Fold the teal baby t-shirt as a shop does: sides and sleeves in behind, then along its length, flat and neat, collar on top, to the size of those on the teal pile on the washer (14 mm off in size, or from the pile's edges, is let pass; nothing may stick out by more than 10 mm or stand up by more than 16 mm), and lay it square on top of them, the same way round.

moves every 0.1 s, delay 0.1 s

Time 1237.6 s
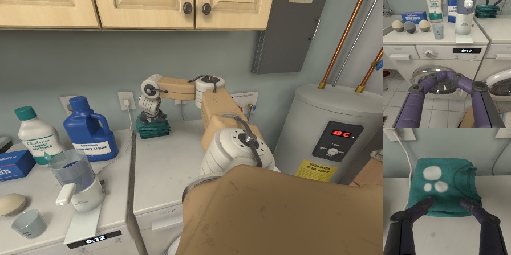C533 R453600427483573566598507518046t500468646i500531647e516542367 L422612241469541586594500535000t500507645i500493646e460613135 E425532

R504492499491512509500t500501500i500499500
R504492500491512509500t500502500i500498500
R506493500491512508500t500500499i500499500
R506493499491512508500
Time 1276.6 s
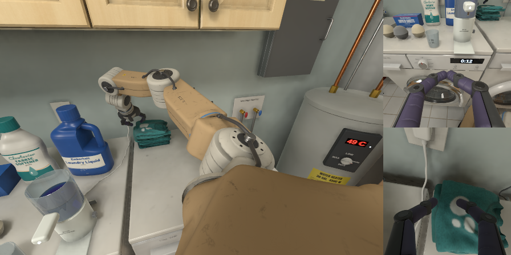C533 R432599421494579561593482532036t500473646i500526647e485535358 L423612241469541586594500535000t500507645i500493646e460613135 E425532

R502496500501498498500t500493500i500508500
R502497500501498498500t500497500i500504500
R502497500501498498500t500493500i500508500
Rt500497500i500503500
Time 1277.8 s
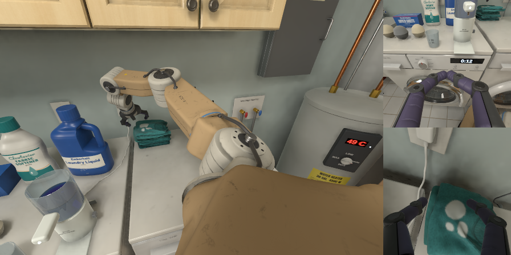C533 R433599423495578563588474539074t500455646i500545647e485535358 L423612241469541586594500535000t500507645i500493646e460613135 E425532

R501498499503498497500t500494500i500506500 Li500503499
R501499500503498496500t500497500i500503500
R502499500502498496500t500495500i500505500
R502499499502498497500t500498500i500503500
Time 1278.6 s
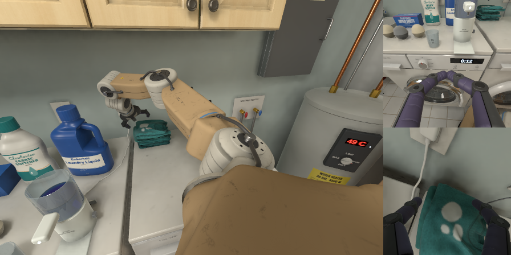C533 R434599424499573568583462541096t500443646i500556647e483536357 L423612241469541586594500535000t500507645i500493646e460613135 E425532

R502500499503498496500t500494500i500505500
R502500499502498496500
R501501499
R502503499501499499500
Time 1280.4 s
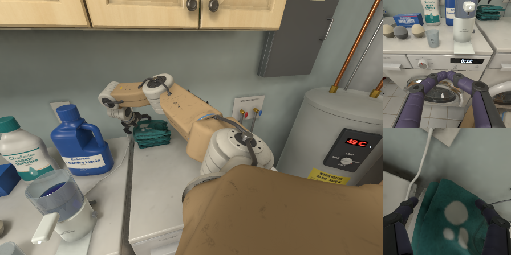C533 R435606424501571571580457542107t500437646i500561647e482539357 L423612241469541586594500535000t500507645i500493646e460613135 E425532

R504499499
R505498499
R504498499
R504498499
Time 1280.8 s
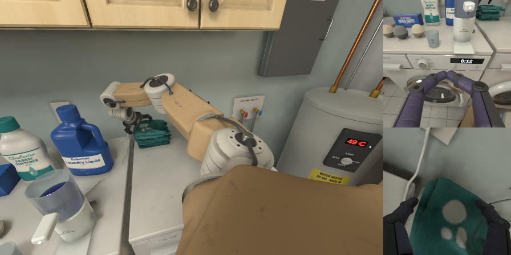C533 R436606425501571571580457542107t500437646i500561647e483539358 L423612241469541586594500535000t500507645i500493646e460613135 E425532

R504498499
R505498499t500501500 Li500503499
R505498499
R504498499
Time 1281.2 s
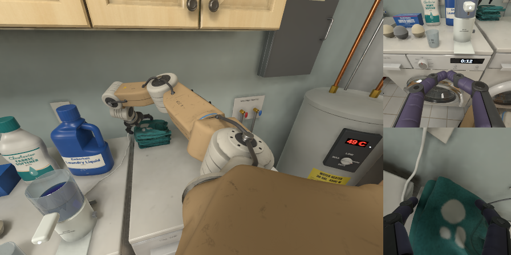C533 R437606425501571571580457542107t500437646i500561647e485539359 L423612241469541586594500535000t500507645i500493646e460613135 E425532

R504498499
R504498499
R504498499
R504498499t500501499
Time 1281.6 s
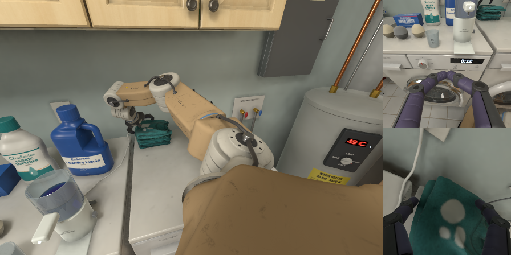C533 R439606425501571571580457542107t500437646i500561647e486539359 L423612241469541586594500535000t500507645i500493646e460613135 E425532

R504498499
R504498499
R503497499
R502497499
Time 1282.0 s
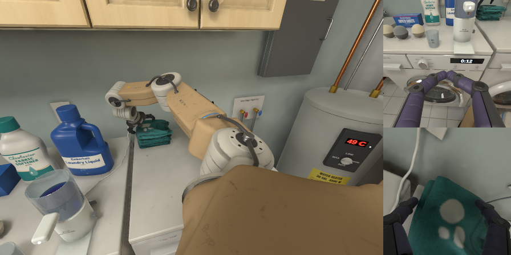C533 R440606425501571571580457542106t500438645i500561647e487539360 L423612241469541586594500535000t500507645i500493646e460613135 E425532

R502498499t500501501
hold
hold
R501498499
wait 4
Ri500500499
R500496498t500504501i500496501
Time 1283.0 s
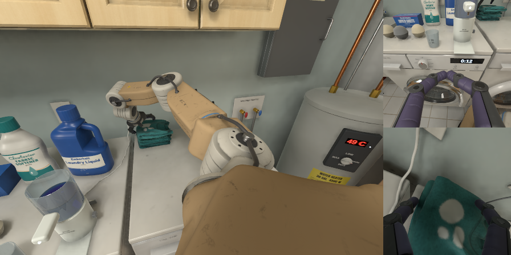C533 R440606425501571571580457542106t500438646i500561647e488539360 L423612241469541586594500535000t500507645i500493646e460613135 E425532

R500494498t500507501i500492501
R499492498t500500499i500501500
R499492499t500497499i500503499
R499492498
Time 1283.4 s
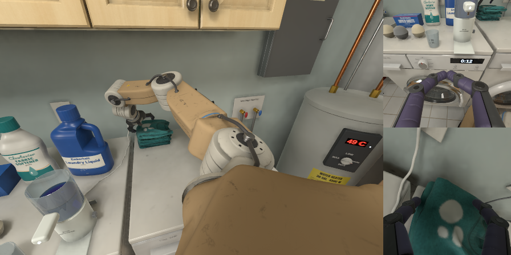C533 R439605425501571571580457542100t500441646i500558647e487538360 L423612241469541586594500535000t500507645i500493646e460613135 E425532

R499492498t500499500
R499492498
R499493498499500501500
R499493498
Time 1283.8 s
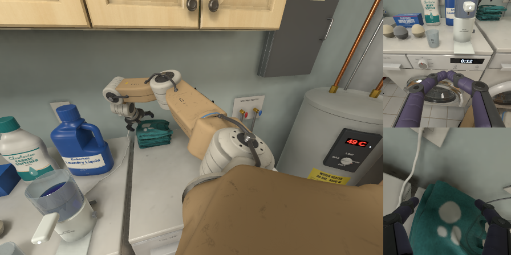C533 R438602425500571570580458543105t500439646i500560647e487537359 L423612241469541586594500535000t500507645i500493646e460613135 E425532

R499492499500500500500
R499492498t500503500i500498500
R500492498t500505501i500495501
R501492499t500502500i500499500
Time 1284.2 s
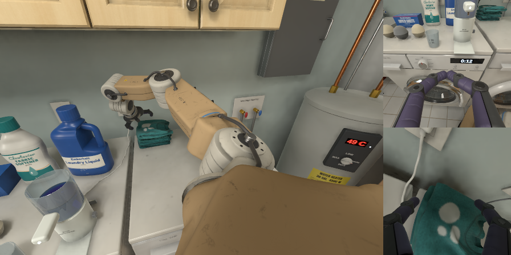C533 R438600425500571570580458543102t500441646i500559647e486536359 L423612241469541586594500535000t500507645i500493646e460613135 E425532

R501492499t500503501i500494501
R501492499t500509501i500486501
R501492498t500499500i500500499
R502492498i500505499 Li500504498
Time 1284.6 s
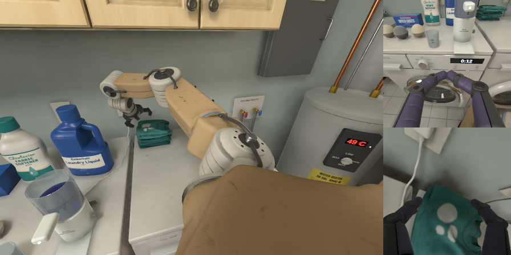C533 R438597425500571570580458543085t500448647i500550648e486535359 L423612241469541586594500535000t500507645i500493646e460613135 E425532

R502492499t500495499
R502492499
R501492499 Li500504499
R501492498
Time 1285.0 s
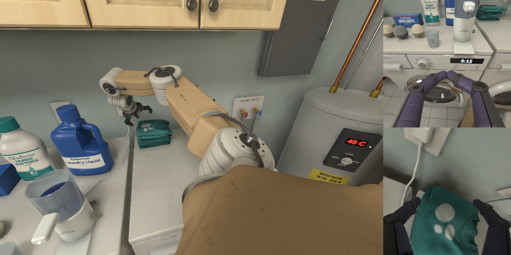C533 R438595425500571570580458543098t500442646i500557647e486534359 L423612241469541586594500535000t500507645i500493646e460613135 E425532

R501492498
R502492498
R502492499
R502492499t500503500i500498500
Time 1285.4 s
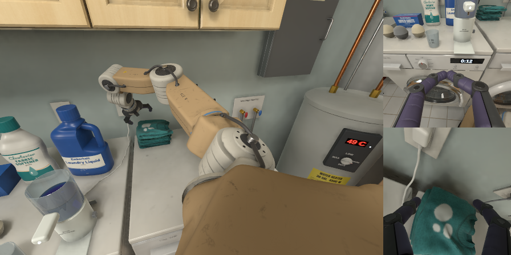C533 R438592425500571570580458543098t500442646i500557647e487533359 L423612241469541586594500535000t500507645i500494646e460613135 E425532

R502492499500501501500t500507501i500492501
R502492499499501502500t500502500i500499500
R503492499499500502500t500499500i500501500
R503492498499500502500
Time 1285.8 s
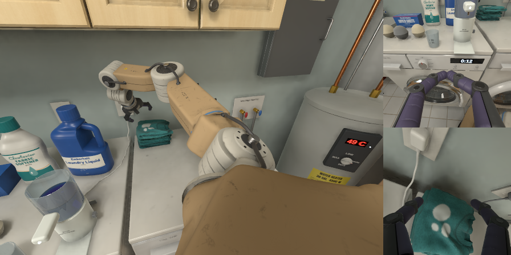C533 R439590425499572569581460543092t500446646i500554647e488531359 L423612241469541586594500535000t500507645i500494646e460613135 E425532

R503492498499500502500t500500499i500499500
R503493499498501503500t500503500i500494500 Li500503498
R505494499498501504500t500501500i500499500
R506494499497501506500
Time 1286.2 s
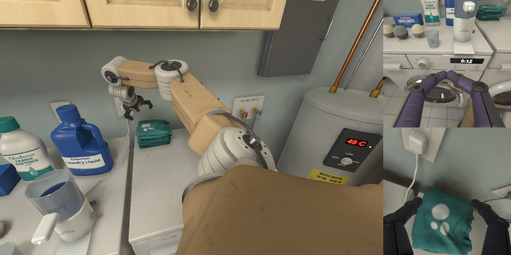C533 R440588425497573568583464543088t500447646i500552647e491530360 L423612241469541586594500535000t500507645i500493646e460613135 E425532

R507494499497501506500i500499500
R507495499497501505500t500504500i500493500
R507496499497500505500t500501500i500499500
R506495498497500505500i500502500
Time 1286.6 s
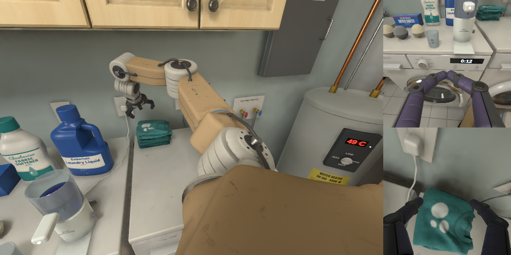C533 R442586425491576564586473543084t500448646i500549647e497530362 L423612241469541586594500535000t500507645i500493646e460613135 E425532

R507495499498501504500
R507496499498501504500t500501500i500501500
R507496499498501504500t500501500
R507496499498501504500
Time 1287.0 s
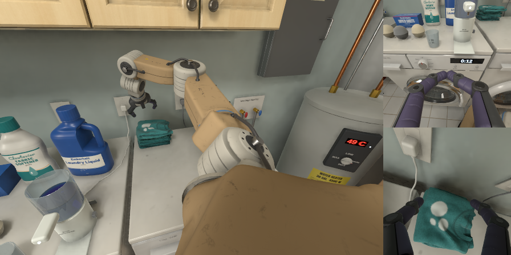C533 R444585425488577562588479543087t500448646i500552647e501530363 L423612241469541586594500535000t500507645i500493646e460613135 E425532

R507496498498500504500
R507497498497500504500
R507496499497501504500
R507497499498501504500t500502500i500498500
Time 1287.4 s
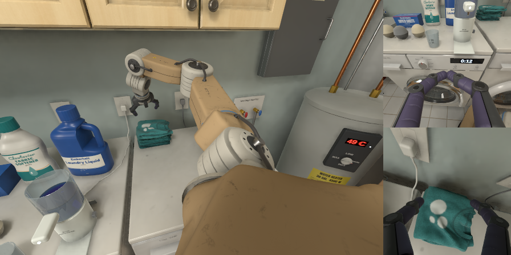C533 R446585425484579560589485543087t500448646i500552647e506531365 L422612241469541586594500535000t500507645i500493646e460613135 E425532

R507497499498500504500t500507500i500490500
R507497499498500504500t500502500i500496500
R507496499498501504500t500508500i500488500
R507497498498501503500t500497500i500504500
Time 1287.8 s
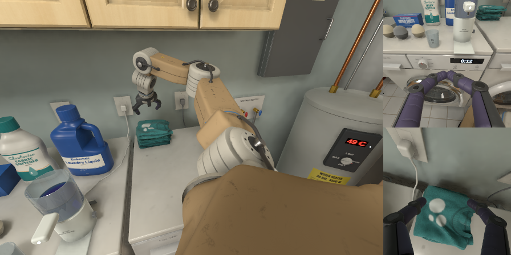C533 R449584425480579558590492543076t500453646i500546647e511532366 L422612241469541586594500535000t500507645i500493646e460613135 E425532

R507497498498501503500
R507497499498500504500t500496500i500506500
R507497499498500504500
R507497499498501503500
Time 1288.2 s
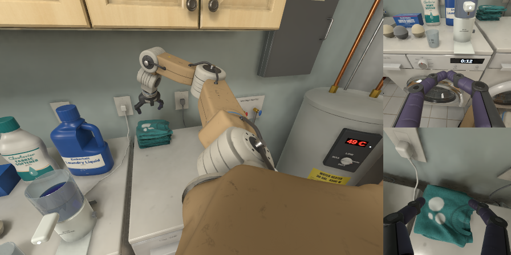C533 R451584425476580555591498542081t500451646i500548647e516534366 L422612241469541586594500535000t500507645i500493646e460613135 E425532

R507497499498501503500
R507497499498500504500
R507498498498500504500
R507498498498501503500t500501500
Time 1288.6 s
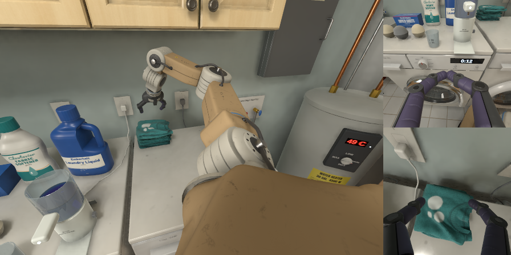C533 R454583425473580553591503542081t500451646i500548647e519535367 L422612241469541586594500535000t500507645i500493646e460613135 E425532

R507497499498501503500t500505500i500495500
R507497499499501503500t500501500i500499500
R507498499499500504500t500504500i500494500
R507498499498500504500t500499500i500501500
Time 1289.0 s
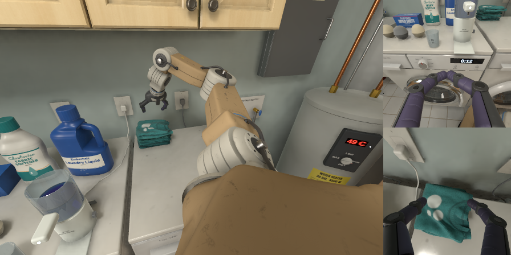C533 R456583425469580552591509540075t500454646i500546647e524538367 L422612241469541586594500535000t500507645i500493646e460613135 E425532

R507497499498500504500
R507497499498501503500t500499500i500502500
R507498498498501503500 Li500504499
R507498498498501504500
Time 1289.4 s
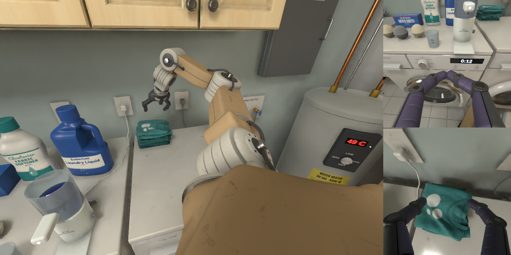C533 R459583425465580549591515539076t500453646i500546647e527540367 L422612241469541586594500535000t500507645i500493646e460613135 E425532

R507498499498500504500
R508498499498500504500
R507498499498501504500
R507498499497501504500
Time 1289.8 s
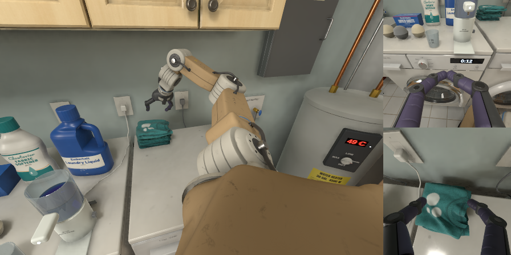C533 R461583425461579547590522538076t500453646i500546647e531542366 L422612241469541586594500535000t500507645i500493646e460613135 E425532

R507498499497501504500t500505499i500493499
R508498499498501504500t500500499i500500499
R507498498498500504500t500507500i500490499
R507498498498500505500t500499500i500502500
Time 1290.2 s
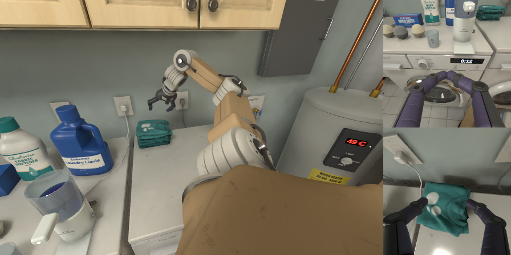C533 R464583425457578545589528536069t500456646i500542646e534545366 L422612241469541586594500535000t500507645i500493646e460613135 E425532

R507499499497501505500t500502500i500498500
R507499499497501504500t500499500i500503500
R507499499498501504500
R507499499498500504500t500499500
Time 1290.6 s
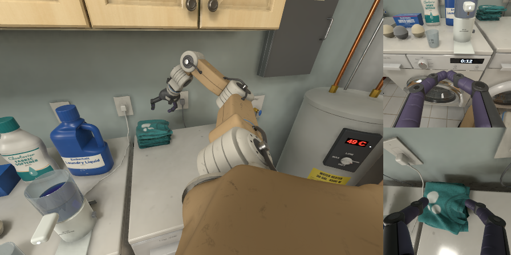C533 R466583425453577542587535534068t500457646i500542646e538547365 L422612241469541586594500535000t500507645i500493646e460613135 E425532

R507499499498500504500
R507499498498501504500t500501500i500499500
R507500498498501504500t500504500i500495500
R506499499498500504500t500507500i500490500
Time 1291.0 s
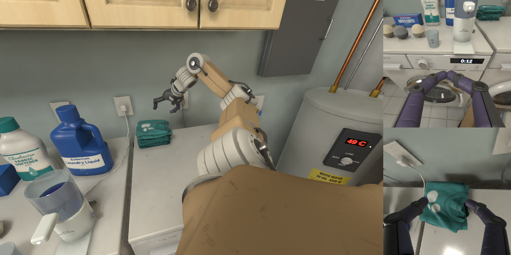C533 R469584425448575541585541532066t500458646i500541646e541550364 L422612241469541586594500535000t500507645i500493646e460613135 E425532

R507499499498500504500t500500501i500500501
R507499499498501504500t500498500i500503500
R507500499498501504500t500497500
R506500499498501504500t500501500i500501500
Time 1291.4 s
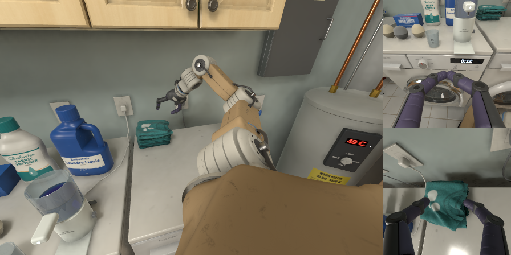C533 R471584425445574539583546530064t500459646i500540647e543552363 L422612241469541586594500535000t500507645i500493646e460613135 E425532

R506500498498500503500t500501500i500499500
R507500498498500503500
R507500499498501504500
R507500499498501504500
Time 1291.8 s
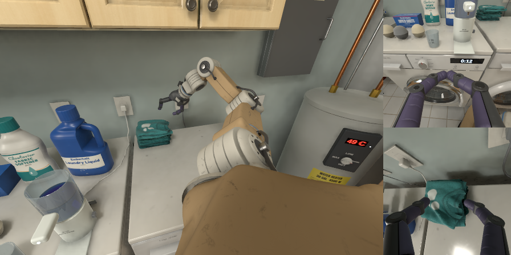C533 R473585425441572537581552528063t500460646i500540647e545554362 L422612241469541586594500535000t500507645i500493646e460613135 E425532

R507500499498500504500e507502497
R507500499498500504500t500501500i500499500e507501497
R507501498498501504500t500503500i500496500e507501498
R506501498498501504500t500507499i500490499e506502498
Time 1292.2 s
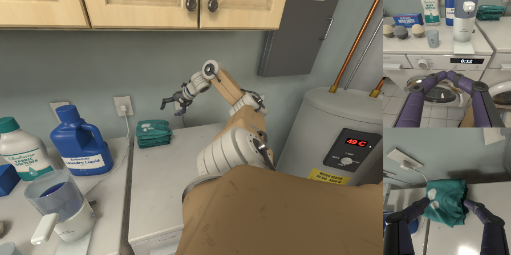C533 R476586425437569535578557526061t500461646i500539647e548556361 L422612241469541586594500535000t500507645i500493646e460613135 E425532

R506501499498501503500t500503500i500496500e505503497
R506501499498500504500t500498500i500502500e505502498
R506501499498500504500e506503496
R506500499498501504500t500499500i500502500e505503497
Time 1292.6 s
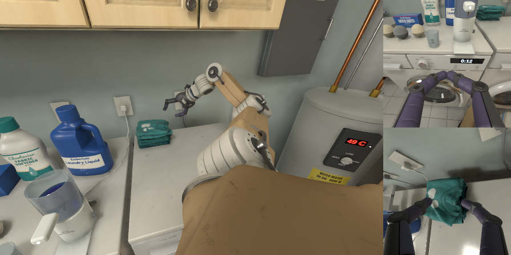C533 R478587425434567534575562524057t500462646i500536646e551557359 L422612241469541586594500535000t500507645i500493646e459613135 E425532

R507501498498501504500t500501500e506503497
R506501498498500504500e506501497
R506501499498500504500e506501496 Li500503498
R506502499497501504500e505501497
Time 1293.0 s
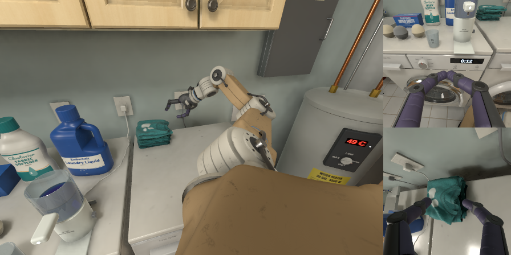C533 R480588425431565532572566521057t500463646i500537646e553558358 L422612241469541586594500535000t500507645i500493646e459613135 E425532

R506502499497501505500t500502500i500498500e506502496 Li500503499
R506502499498501505500t500503500i500495500e507502496
R506502499498501505500t500501500i500499500
R506502498497501505500
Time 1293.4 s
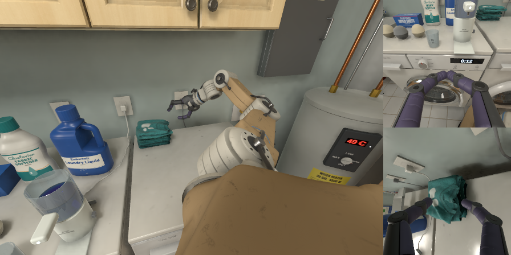C533 R482589425427561531568572518052t500465646i500534647e555558356 L422612241469541586594500535000t500507645i500493646e459613135 E425532

R505502498497500505500i500501500
R505503499497500505500t500502500i500497500e504500497
R504504499497501506500t500506499i500491499
R504504499497501507500t500502500i500497500
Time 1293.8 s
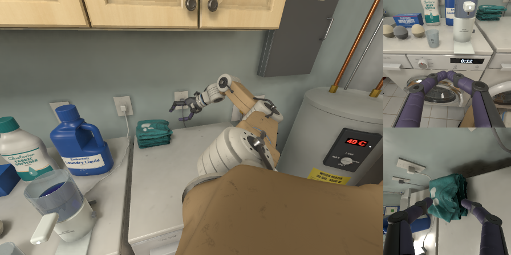C533 R484591425423556529562578513048t500467646i500531646e558560355 L422612241469541586594500535000t500507645i500493646e459613135 E425532

R504503499497501507500
R503504499496501506500t500499501i500503501
R502505499496501506500i500502500
R501505498497501506500
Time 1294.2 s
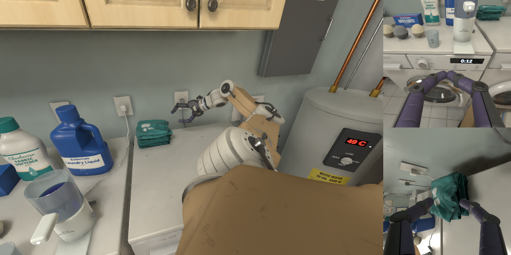C533 R484594425418550527554584508048t500467646i500532647e558562354 L422612241469541586594500535000t500507645i500493646e459613135 E425532

R502505498497501506500t500502500i500499500
R502504499497501505500
R501504499497501505500
R501504499498501505500
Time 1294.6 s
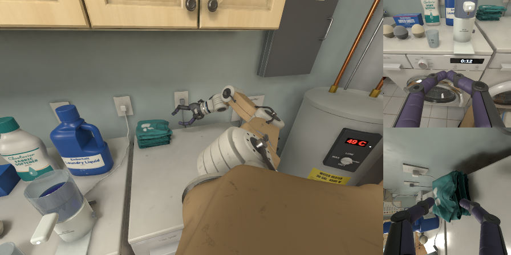C533 R485596425415546526549587504045t500469646i500531647e559564353 L422612241469541586594500535000t500507645i500493646e459613135 E425532

R501504499498501504500
R501504499498500504500t500501500i500499500
R501504499498500504500 Li500504498
R501505499498501504500i500499500
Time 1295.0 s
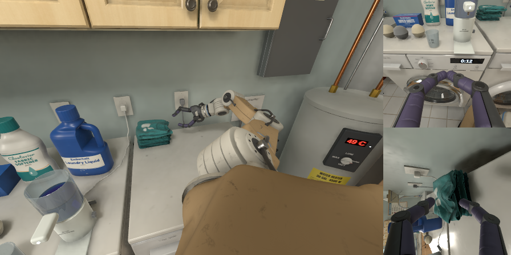C533 R485599425412541525542591501044t500470646i500530647e558567352 L422612241469541586594500535000t500507645i500493646e459613135 E425532

R501505499498501504500
R501505498498501504500
R501504499498500504500
R501504499498500504500t500503499i500496499
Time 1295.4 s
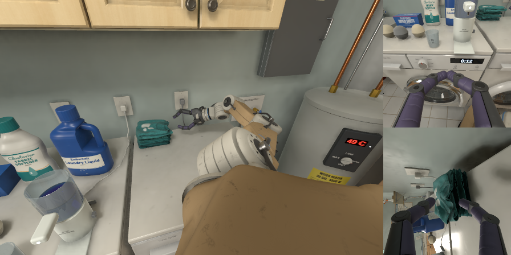C533 R485601425410536525537593497043t500470646i500530647e557569352 L422612241469541586594500535000t500507645i500494646e459613135 E425532

R501504499498501503500t500507498i500491498
R501504499498501503500t500502500i500497500
R501504499498501504500t500498501i500502501
R501504499498500504500t500497501
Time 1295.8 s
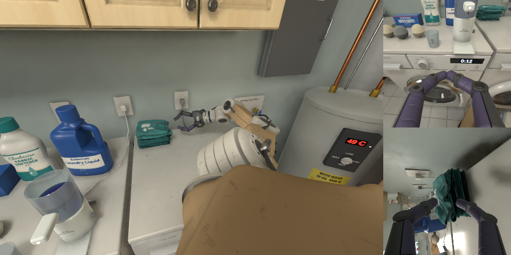C533 R485604425409533525533594495034t500474646i500525646e557571352 L422612241469541586594500535000t500507645i500494646e459613135 E425532

R501504499498500504500 Li500503499
R500503499
R500501498499501501500
hold
